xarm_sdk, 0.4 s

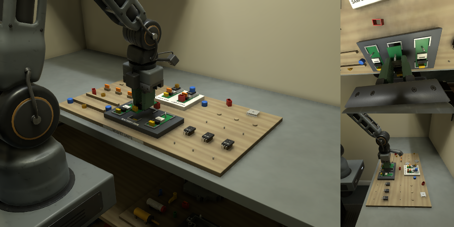R 403 0 71, 5 9 -99, -5 -99 -9, 22. Base. Camera -215 -549 426, 72 54 -43, 59 -81 -2
arm.set_servo_cartesian([402.7, 0.1, 71.4, -174.9, -2.9, -3.1])
arm.set_gripper_position(195)
base.move(0.0, 0.0, 0.0)

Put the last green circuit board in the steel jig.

arm.set_servo_cartesian([401.2, 3.3, 58.1, -174.7, -2.8, -3.1])
arm.set_gripper_position(0)
